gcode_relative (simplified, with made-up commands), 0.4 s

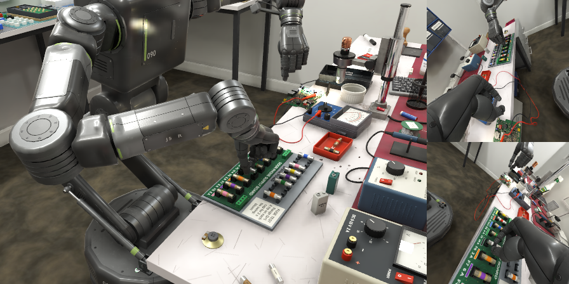R 455 -161 36, 0 0 -100, 9 100 0, 0, tips 15 36 125, 16 57 125, 6 44 66, -10 41 60, -21 40 54. L 391 205 112, 0 0 -100, -50 87 0, 3, tips 15 -34 124, 16 -59 125, 6 -44 74, -10 -40 66, -21 -39 60. Base. Camera 725 -779 516, -43 73 -53, 87 50 -1

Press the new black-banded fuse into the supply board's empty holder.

T1 G91 G1 X-0.6 Y-0.4 Z-3.8
T1 M100 (ring) -0.9 0.9 -0.6
T1 M100 (little) -0.9 1.3 -1.7
T2 G91 G1 X0.0 Y0.0 Z0.0 A0.0 B0.0 C0.0 S3.1
